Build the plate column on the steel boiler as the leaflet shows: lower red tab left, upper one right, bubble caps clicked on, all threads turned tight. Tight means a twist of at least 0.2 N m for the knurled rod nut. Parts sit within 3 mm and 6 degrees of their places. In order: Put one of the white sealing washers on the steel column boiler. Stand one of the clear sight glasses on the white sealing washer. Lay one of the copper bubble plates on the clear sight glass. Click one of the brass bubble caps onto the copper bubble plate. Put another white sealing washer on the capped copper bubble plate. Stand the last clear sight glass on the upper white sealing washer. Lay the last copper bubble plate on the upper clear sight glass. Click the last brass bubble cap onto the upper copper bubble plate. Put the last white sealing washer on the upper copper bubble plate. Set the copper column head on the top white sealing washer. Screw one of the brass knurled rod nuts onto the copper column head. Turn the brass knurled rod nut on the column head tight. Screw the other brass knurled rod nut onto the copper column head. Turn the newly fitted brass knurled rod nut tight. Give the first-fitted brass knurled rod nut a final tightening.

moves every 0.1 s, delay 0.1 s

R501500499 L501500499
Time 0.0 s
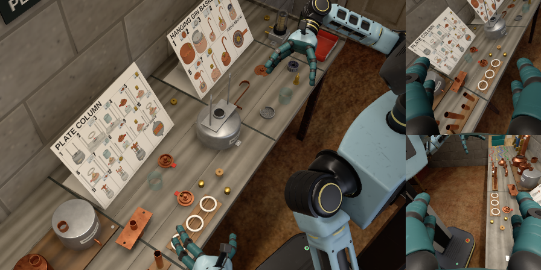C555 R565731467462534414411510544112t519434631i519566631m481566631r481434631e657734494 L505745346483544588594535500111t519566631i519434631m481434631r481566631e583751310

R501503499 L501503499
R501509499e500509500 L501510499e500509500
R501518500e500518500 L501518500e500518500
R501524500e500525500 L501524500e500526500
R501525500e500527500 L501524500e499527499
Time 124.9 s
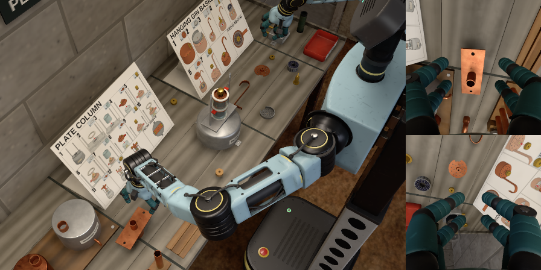C555 R565779565478594525404474513021t519481631i519519631m481519631r481481631e654723551 L454810398497600500591503459066t519541631i519459631m481459631r481541631e510724354

L483519475
L491511486
L496505493
hold
hold
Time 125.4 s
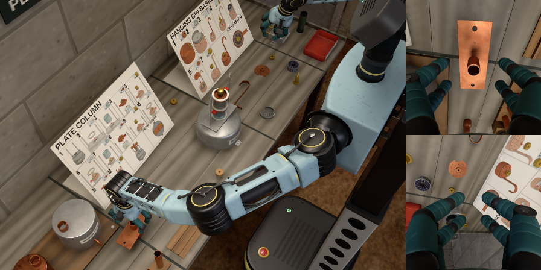C555 R566779565478594525404474513021t519481631i519519631m481519631r481481631e654723551 L448816390500600500591500458066t519541631i519459631m481459631r481541631e509727357

hold
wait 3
L502499501
hold
hold
hold
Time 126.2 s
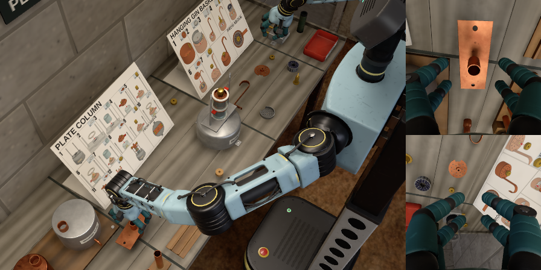C555 R566779565478594525404474513021t519481631i519519631m481519631r481481631e654723551 L448816390500600500591500458066t519541631i519459631m481459631r481541631e509726357

hold
L501508499500501500500
L501516499500502500500
L501525499
L501528499
L501527500500501500500
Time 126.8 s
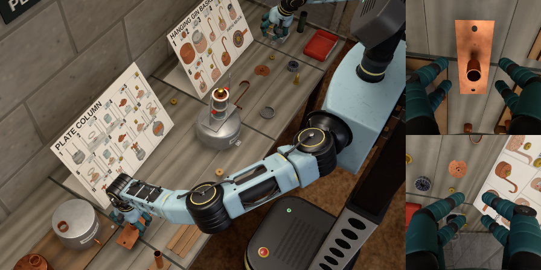C555 R566779565478594525404474513021t519481631i519519631m481519631r481481631e654723551 L448823390500600500590500456066t519541631i519459631m481459631r481541631e508730360

L501522500
L501515500
hold
hold
hold
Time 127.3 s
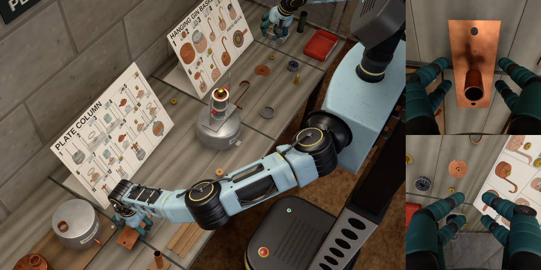C555 R566779565478594525404474513021t519481631i519519631m481519631r481481631e654723551 L448829390500600500590500456066t519541631i519459631m481459631r481541631e508733363

hold
Lt500488500i500512500m500512500r500488500
hold
Lt500489500i500511500m500511500r500489500
Lt500496499i500508499m500508499r500492499
Lt500488497i500521495m500521495r500480495
Lt500480494i500533490m500533490r500468490
Lt500479494i500533489m500533489
Li500532490r500468490
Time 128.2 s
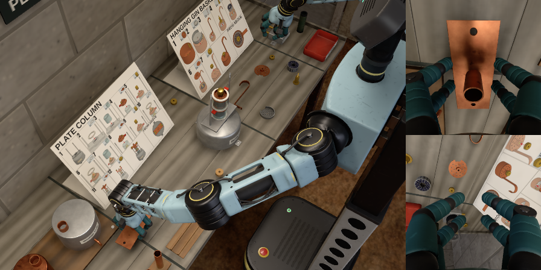C555 R566779565478594525404474513021t519481631i519519631m481519631r481481631e654723551 L448829390500600500590500456049t519533630i519467631m481467631r481533631e508733363

hold
Lt500481495
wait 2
L501489500
L502477501
L507462506500500501500e503477481
L514451513500501502500e506472475
L526446526501501506500e509471470
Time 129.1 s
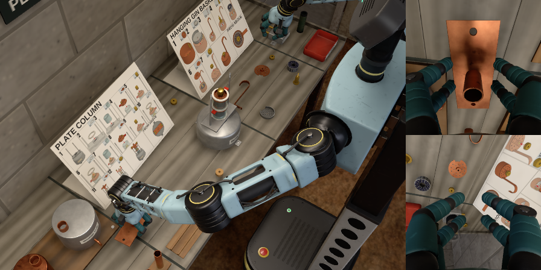C555 R565779565478594525404474513021t519481631i519519631m481519631r481481631e654723551 L450820391499600500589501455049t519533630i519467631m481467631r481533631e508728358

L538445537502502509500
L546446546503502514500
L550447550505502517500
L552447551506502518500
L552447552508502517500
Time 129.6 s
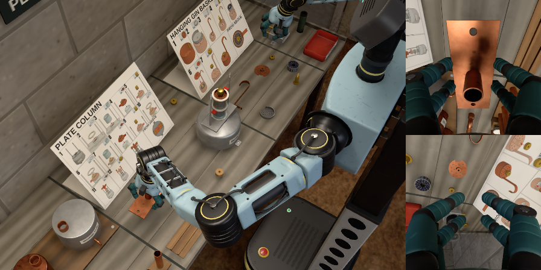C555 R566779565478594525404474513021t519481631i519519631m481519631r481481631e654723551 L465800408481598504586519453049t519533630i519467631m481467631r481533631e515719346

L551446552508503511500
L551447553508503505500
L550447553506504500500e486491518
L550448552505504496500
L550448552503504494500
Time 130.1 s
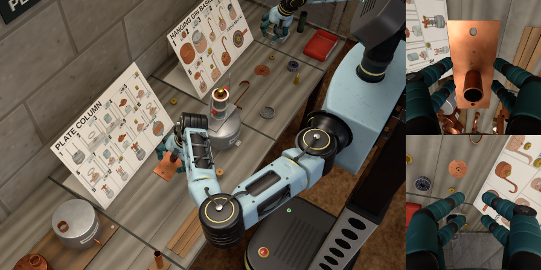C555 R566779565478594525404474513021t519481631i519519631m481519631r481481631e654723551 L484779430472595513582531452049t519533630i519467631m481467631r481533631e513716348

L550449552502504492500
L551451554500503491500
L553456556498503489500e474484562
L555461559496503488500e477481574
L556467561493503487500
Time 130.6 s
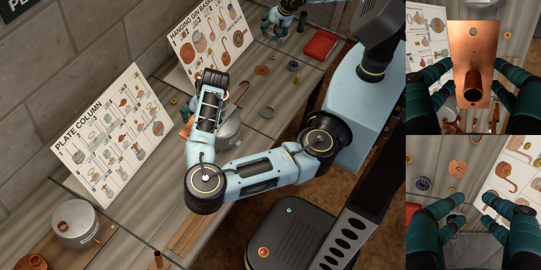C555 R566779565478594525404474513021t519481631i519519631m481519631r481481631e654723551 L504761451485598514584520449049t519533630i519467631m481467631r481533631e503711368

L558474563491503488500
L558481562490503489500
L555488557491502492500
L548496549493502495500
L537508536e512500552
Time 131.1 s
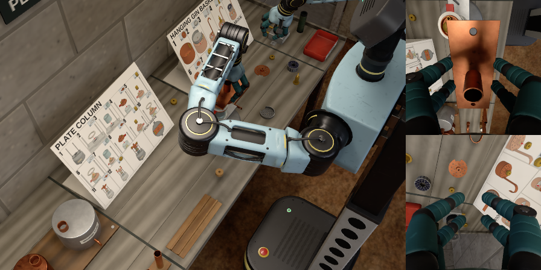C555 R566779566478594525404474514021t519481631i519519631m481519631r481481631e654723551 L525754475498600501584502445049t519533630i519467631m481467631r481533631e502706402

L526520524499501498500e509505533
L514525512
L507524505
L502516500
L501509499
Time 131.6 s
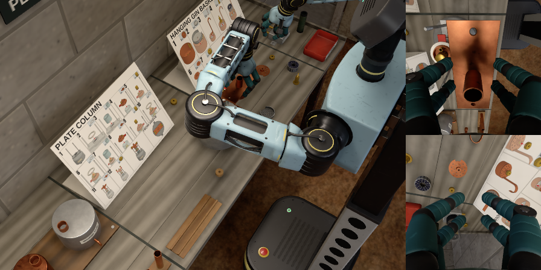C555 R566779566478594525404474513021t519481631i519519631m481519631r481481631e654723551 L531763482500600500583500445049t519533630i519467631m481467631r481533631e504709410

hold
hold
hold
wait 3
L500498497
hold
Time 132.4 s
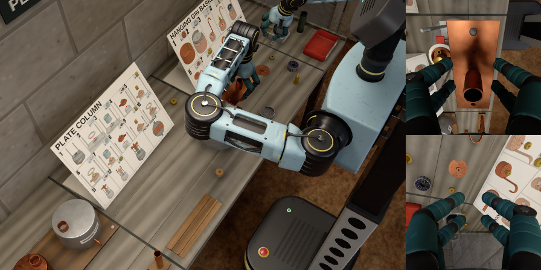C555 R566779566478594525404474513021t519481631i519519631m481519631r481481631e654723551 L531764482500600500583500444049t519533630i519467631m481467631r481533631e504710410

hold
hold
hold
L494499502
L488499507
L482499510
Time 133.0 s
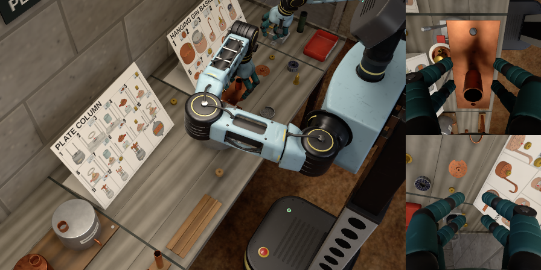C555 R566779566478594525404474513021t519481631i519519631m481519631r481481631e654723551 L530764482500600500583500444049t519533630i519467631m481467631r481533631e504710410

L480498512
L479498513
L479498513500500501500
L479499513
L480501512
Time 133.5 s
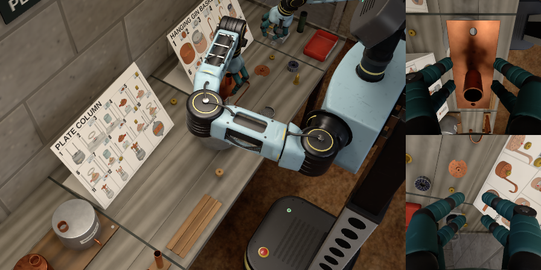C555 R566779566478594525404474513021t519481631i519519631m481519631r481481631e654723551 L521764488500600499583499444049t519533630i519467631m481467631r481533631e505710413

L485505509
L490509505
L495511502
L498510500
L500509499
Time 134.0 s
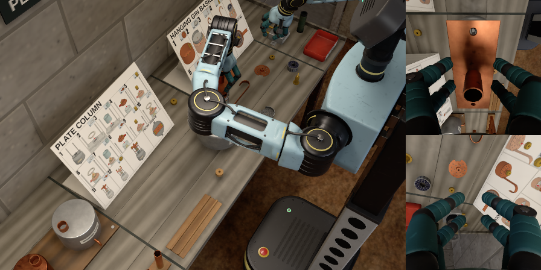C555 R566779566478594525404474513021t519481631i519519631m481519631r481481631e655723551 L517767491500600499583500444049t519533630i519467631m481467631r481533631e506712415

L501509498
L501509498
L501509498
L500508498
L500506498
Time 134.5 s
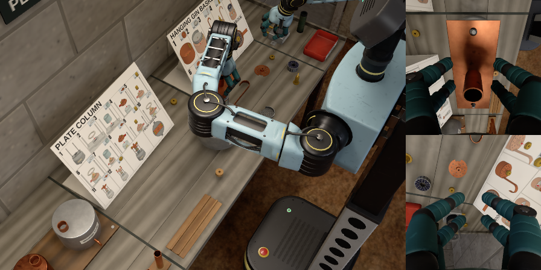C555 R566779566478594525404474514021t519481631i519519631m481519631r481481631e655723551 L517772491500600500583500444049t519533630i519467631m481467631r481533631e506714415

L500504498
L501503499
hold
hold
hold
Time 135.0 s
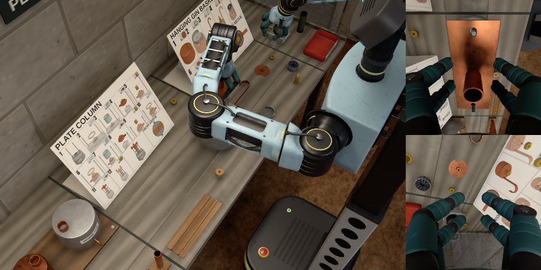C555 R566779566478594525404474513021t519481631i519519631m481519631r481481631e655723551 L517773491500600500583500444050t519533630i519467631m481467631r481533631e506715415

L500500498t500486497i500525493m500525493r500476493
Lt500495500i500509499m500509499r500492499
Lt500501500i500499500m500499500r500501500
Lt500503500i500497500m500497500r500503500
Lt500505500i500495500m500495500r500505500
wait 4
